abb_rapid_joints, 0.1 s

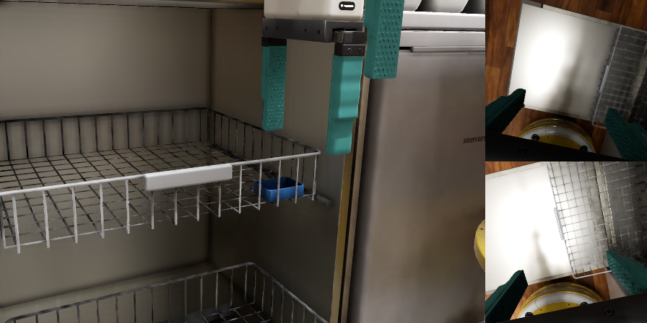R joints -5 62 -11 95 1 24 -1, 622 -155 513, 0 0 -100, 0 -100 0, 110. L joints -13 58 -7 85 -5 39 12, 671 63 601, 0 0 -100, 0 -100 0, 110. Camera 952 289 631, -48 -83 -27, -87 49 3
T_ROB_R: MoveAbsJ [-5.5,61.8,-11.1,94.8,1.5,23.6,-1.2], vmax, fine, tool0;
T_ROB_R: g_MoveTo 110.0;
T_ROB_L: MoveAbsJ [-12.6,57.6,-7.3,85.3,-4.7,38.6,12.3], vmax, fine, tool0;
T_ROB_L: g_MoveTo 110.0;

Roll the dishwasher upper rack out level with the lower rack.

T_ROB_R: MoveAbsJ [-5.5,61.8,-11.1,94.8,1.5,23.7,-1.2], vmax, fine, tool0;
T_ROB_R: g_MoveTo 70.0;
T_ROB_L: MoveAbsJ [-12.5,57.6,-7.3,85.2,-4.7,38.7,12.2], vmax, fine, tool0;
